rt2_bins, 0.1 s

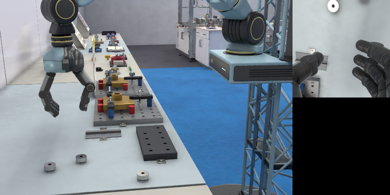R 719 445 140, 0 -1 -100, 98 19 -1, 57, tips 0 -46 176, 30 35 178, 0 34 178, -30 35 178. Base. Camera 521 1415 427, -4 -96 -27, -100 4 -1

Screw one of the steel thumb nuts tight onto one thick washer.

0 133 149 123 129 129 131 173 128 127 128 128 129 128 128 129 129 128 129 128 128 128 128
